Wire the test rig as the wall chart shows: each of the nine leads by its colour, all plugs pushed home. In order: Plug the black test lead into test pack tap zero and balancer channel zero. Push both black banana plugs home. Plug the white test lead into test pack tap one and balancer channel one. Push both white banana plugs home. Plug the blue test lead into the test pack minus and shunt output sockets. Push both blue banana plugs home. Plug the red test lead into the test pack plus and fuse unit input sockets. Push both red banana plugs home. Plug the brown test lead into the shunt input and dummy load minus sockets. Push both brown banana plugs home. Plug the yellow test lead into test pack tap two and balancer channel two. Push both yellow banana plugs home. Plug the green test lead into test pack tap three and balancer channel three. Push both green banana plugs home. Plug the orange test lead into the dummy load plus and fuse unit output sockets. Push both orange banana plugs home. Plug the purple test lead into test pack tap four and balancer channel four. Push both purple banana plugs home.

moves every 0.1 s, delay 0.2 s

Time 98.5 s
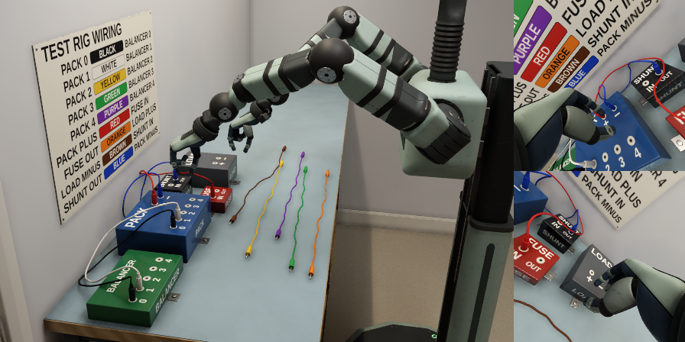C524 R490643610497600500407497537013t512521604i513557605m505537563r492534556e562555631 L456637553495600502600505494012t513478605i513443605m505463563r492466556e539559518

R529509557517498493500 L527513506482505502500
R529509557517498493500 L527514506482505502500
R528508556517498494500e503501513 L527514505482505502500
R528509556517497494500 L528514506482504502500
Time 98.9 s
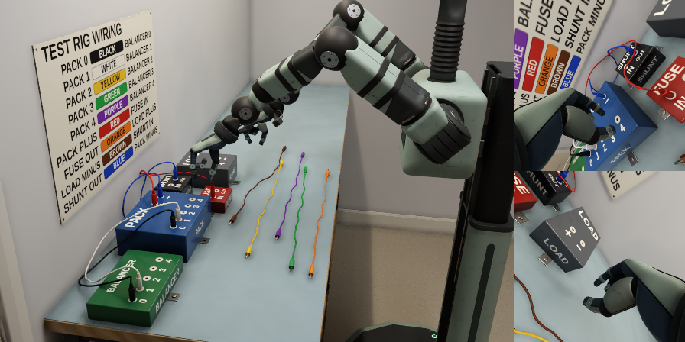C524 R503647638506596527405497532013t512521604i513557605m505537563r492534556e567551638 L469643554490596473599506485012t513478605i513443605m505463563r492466556e544555532

R528510555517497494500 L527514506482504502500
R526510552516498494500 L526514505483504502500
R524510547515498495500 L524514503485504502500e502513526
R521509542513498495500 L521514502487503501500e498515518
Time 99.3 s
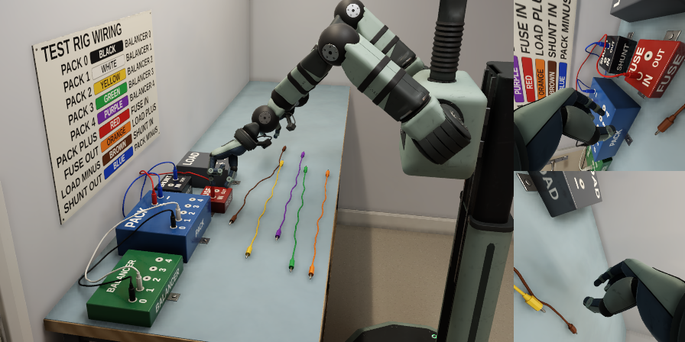C524 R514651662512586550404498527013t512521604i513557605m505537563r492534556e568552643 L479648556485586450597504477012t513478605i513443605m505463563r492466556e547557547

R519509536512498496500 L518513502488503501500e495518514
R516509530510499497500 L515513502490503501500e494519511
R513509524508499498500 L513512501492502501500e493518508
R507506513 L508507500e494512504
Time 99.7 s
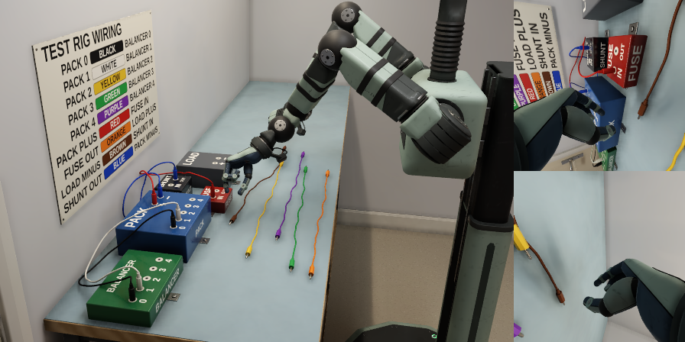C524 R522654678515576563403499524013t512521604i513557605m505537563r492534556e566555645 L486653557481576437596501473012t513478605i513443605m505463563r492466556e547562552

R503502504502500499500
L501500499500500500500
hold
hold
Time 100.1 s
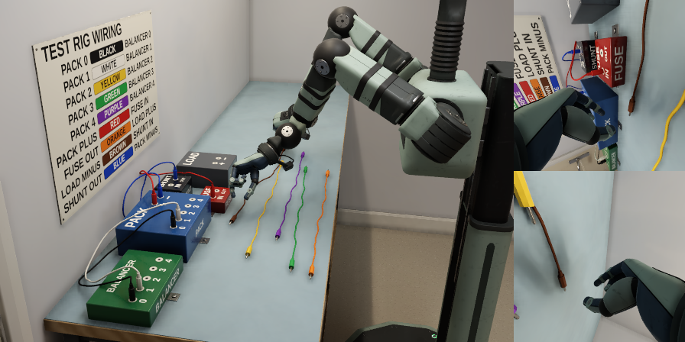C524 R525657685516571569403500523013t512521604i513557605m505537563r492534556e564558647 L490656558479571432596500471012t513478605i513443605m505463563r492466556e545566554

hold
R500499498 L500499498
R499499497 L499500497
L499500497
hold
